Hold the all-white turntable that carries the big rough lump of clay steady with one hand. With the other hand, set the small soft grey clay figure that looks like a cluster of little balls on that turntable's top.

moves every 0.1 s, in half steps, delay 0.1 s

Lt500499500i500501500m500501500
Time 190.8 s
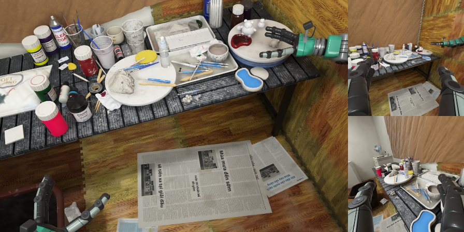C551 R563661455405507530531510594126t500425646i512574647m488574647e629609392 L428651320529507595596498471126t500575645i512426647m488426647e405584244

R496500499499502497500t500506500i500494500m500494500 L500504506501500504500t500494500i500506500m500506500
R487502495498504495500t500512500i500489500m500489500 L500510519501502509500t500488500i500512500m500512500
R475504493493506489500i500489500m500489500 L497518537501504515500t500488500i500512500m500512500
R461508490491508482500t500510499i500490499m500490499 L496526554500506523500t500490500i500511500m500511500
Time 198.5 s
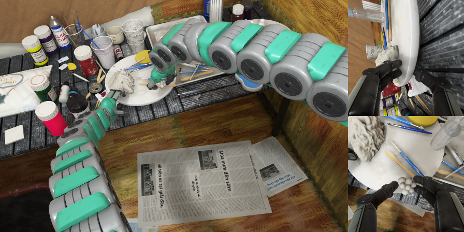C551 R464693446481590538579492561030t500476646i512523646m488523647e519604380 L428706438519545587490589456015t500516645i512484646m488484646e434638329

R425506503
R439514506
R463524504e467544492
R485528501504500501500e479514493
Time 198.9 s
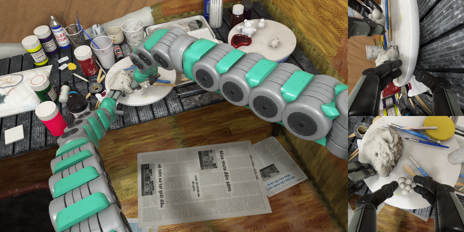C551 R451695447480590538579492561030t500476646i512523646m488523647e513616379 L428706438519545587490589456015t500516645i512484646m488484646e434638329

R496520501e491502495
R498520499
hold
R501504498
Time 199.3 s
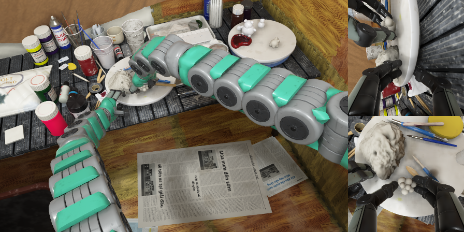C551 R450700447479590539579491561030t500476646i512523646m488523647e510620379 L428706438519545587490589456015t500516645i512484646m488484646e434638329

hold
hold
Rt500501500m500499500
Rt500498500i500502500m500502500
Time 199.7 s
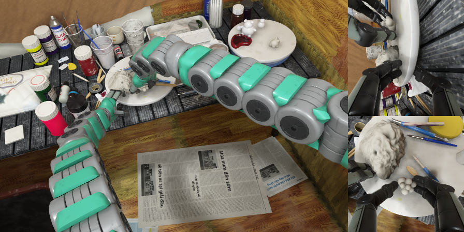C551 R450700447479590540579491561030t500476646i512523646m488523647e510619379 L428706438519545587490589456015t500516645i512484646m488484646e434638329

Rt500494500i500506500m500506500
Rt500493500i500507500m500507500
R500502500m500508500
Rt500494500m500506500
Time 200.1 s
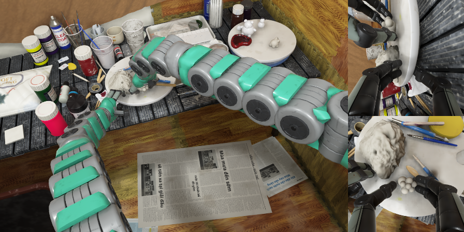C551 R450700447479590539579491561039t500472645i512528646m488527646e510619378 L428706438519545587490589456015t500516645i512484646m488484646e434638329

Rm500502500
Rt500495500
R500498500m500499500
R501490498
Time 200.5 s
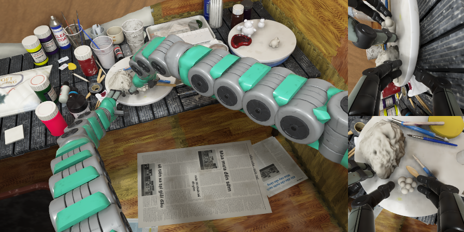C551 R450700447479590539579492561045t500468645i512530646m488531646e510619379 L428706438519545587490589456015t500516645i512484646m488484646e434638329

R504478495t500499500
R506468494t500502500
R510460491
R513452481
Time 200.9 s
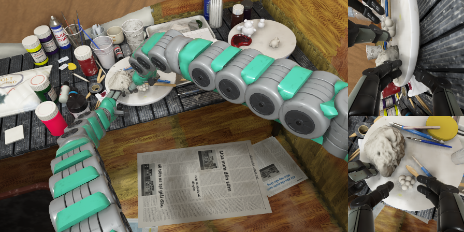C551 R451695445479589540579491561046t500467645i512530646m488530646e510613378 L428706438519545587490589456015t500516645i512484646m488484646e434638329

R519448471t500502500e517426483
R529452459t500501500e522424474
R535454455t500495500i500506500m500506500 Lt500496499i500504499m500504499
R538458452t500489500i500512500m500511500 Lt500499500i500501500m500501500
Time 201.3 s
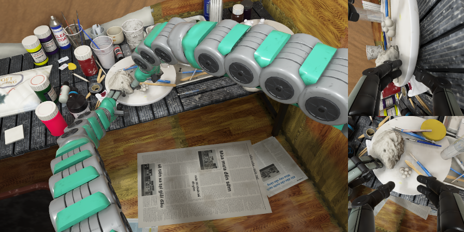C551 R456684439479589540579491561044t500469645i512530646m488530646e514597374 L428706438519545587490589456015t500516645i512484646m488484646e434638329

R536464453t500484500i500516500m500516500 Lt500501500i500499500m500499500
R531470460t500486500i500514500m500514500 Lt500501500i500498500m500498500
R521474469m500509500 Lt500502500i500498500m500498500
R514482477t500496500 Lt500503500i500497500m500497500
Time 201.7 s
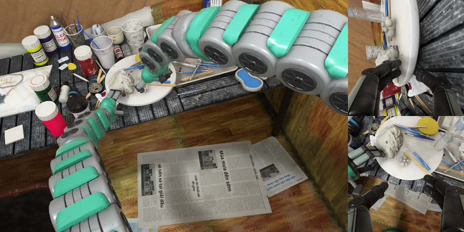C551 R464677430479589540579491561075t500453645i512545647m488546647e516582364 L428706438519545587490589456018t500518645i512483647m488483647e434638329

R508490484 L498500493t500508500i500492500m500492500
L496500482t500509500i500491500m500491500
L491500465i500493500m500493500
R500500500 L489498447
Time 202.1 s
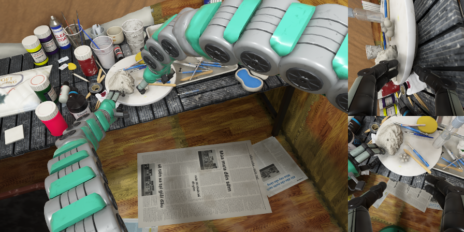C551 R465675427479589540579491561080t500451645i512548647m488548647e516578360 L427706435519545587490589456033t500526646i512475647m488475647e433637328

L485490429
L480476412
L480462408t500505500i500495500m500495500
L483452417t500506500i500494500m500494500
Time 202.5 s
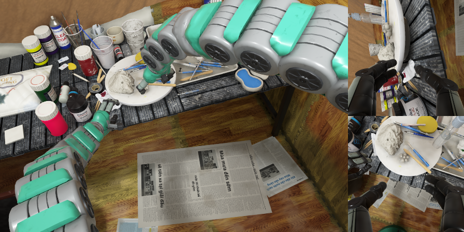C551 R465675427479590539579492561080t500451645i512548647m488548647e516578361 L424703419517544588490590457038t500528645i512473647m488473647e427627319

L487452436
L493466455
L495478473
L500492487
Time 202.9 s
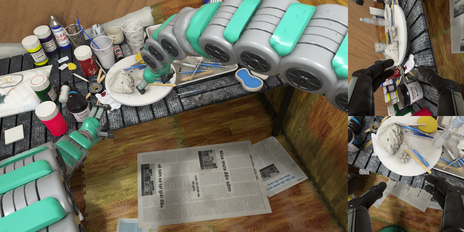C551 R465675427479590539579492561080t500451645i512548647m488548647e516578361 L421694407518545588490589456049t500534645i512468647m488468647e425612313

hold
L499498502
hold
hold
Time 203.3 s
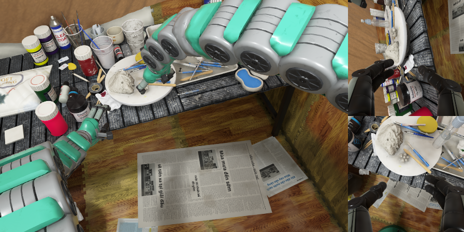C551 R465675427479590539579491561080t500451645i512548647m488548647e516578361 L421694406519545587490589456049t500534645i512467647m488467647e425611312

hold
hold
hold
hold
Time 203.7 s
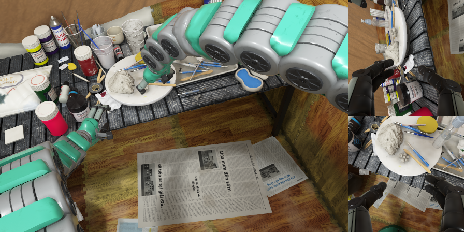C551 R465675427479590539579491561080t500451645i512548647m488548647e516578361 L421694406519545587490589456049t500534645i512467647m488467647e425611312

hold
hold
hold
hold
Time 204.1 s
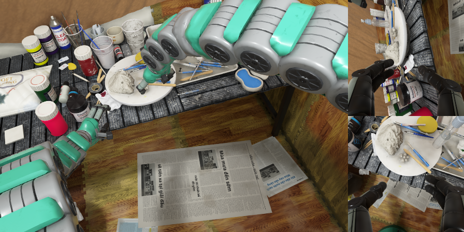C551 R465675427479590539579491561080t500451645i512548647m488548647e516578361 L421694406519545587490589456049t500534645i512467647m488467647e425611312

done
